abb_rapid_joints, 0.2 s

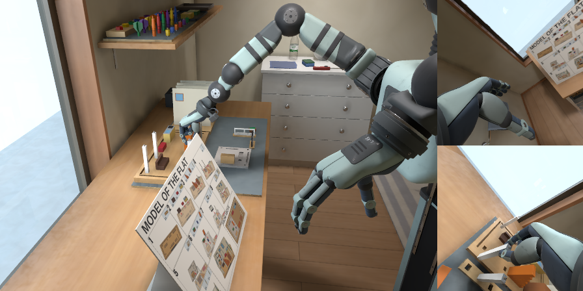R joints 129 26 6 90 16 2 -14, 604 -359 921, 1 0 -100, 96 -27 1, 1, tips 13 31 105, 13 51 105, 6 37 55, -8 35 50. L joints 156 -15 -66 114 -64 -20 -7, 433 357 1160, 0 0 -100, -100 0 0, 81, tips 13 10 103, 18 -89 104, 3 -89 105, -11 -90 102. Torso joints 726. Base. Camera 624 717 1458, -10 -88 -46, -99 11 -1
T_ROB_R: MoveAbsJ [129.1,26.2,6.0,89.7,15.7,1.7,-13.7], vmax, fine, tool0;
T_ROB_R: g_MoveTo 1.0;
T_ROB_R: Set_thumb [13.0,30.5,104.8];
T_ROB_R: Set_index [13.1,50.9,105.4];
T_ROB_R: Set_middle [5.8,37.3,55.3];
T_ROB_R: Set_ring [-8.3,34.9,49.5];
T_ROB_L: MoveAbsJ [156.5,-15.1,-66.0,113.9,-64.2,-19.7,-7.3], vmax, fine, tool0;
T_ROB_L: g_MoveTo 80.6;
T_ROB_L: Set_thumb [12.6,10.3,103.3];
T_ROB_L: Set_index [17.7,-89.0,104.3];
T_ROB_L: Set_middle [3.3,-89.5,105.3];
T_ROB_L: Set_ring [-10.5,-90.1,102.1];
Set_torso [726.4];
Set_base [0.0,0.0,0.0];

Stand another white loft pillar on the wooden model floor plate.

T_ROB_R: MoveAbsJ [123.9,24.9,7.1,80.3,14.8,-3.0,-13.9], vmax, fine, tool0;
T_ROB_R: g_MoveTo 0.0;
T_ROB_R: Set_thumb [13.7,37.5,102.8];
T_ROB_R: Set_index [14.0,44.4,103.5];
T_ROB_R: Set_middle [5.7,37.3,55.1];
T_ROB_R: Set_ring [-8.3,35.0,49.4];
